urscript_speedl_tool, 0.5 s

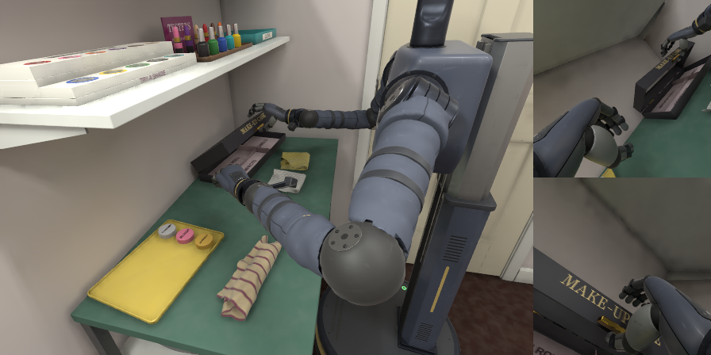R -66 388 1139, -75 57 32, -53 -82 23, 59, tips 15 10 124, 21 84 125, 4 85 125, -13 85 122, -27 84 111. L -124 429 693, -33 77 55, 39 64 -66, 21, tips 15 -29 124, 21 -64 125, 4 -65 125, -13 -65 122, -28 -66 110. Base. Camera 1021, -3 50 87, 100 6 0

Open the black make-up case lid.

speedl(in_tool([-0.001, 0.025, 0.000, 0.00, 0.00, 0.00]), a=5) # right
rq_move(99) # right
set_thumb([0.000, -0.002, 0.002]) # right
set_index([0.000, 0.000, 0.000]) # right
set_middle([0.000, 0.000, 0.000]) # right
set_ring([0.000, 0.000, 0.000]) # right
set_little([0.000, 0.000, 0.000]) # right
speedl(in_tool([0.000, 0.000, 0.000, 0.00, 0.00, 0.00]), a=5) # left
rq_move(199) # left
set_thumb([0.000, 0.000, 0.000]) # left
set_index([0.000, 0.000, 0.000]) # left
set_middle([0.000, 0.000, 0.000]) # left
set_ring([0.000, 0.000, 0.000]) # left
set_little([0.000, 0.000, 0.000]) # left
set_base([0.000, 0.000, 0.000])
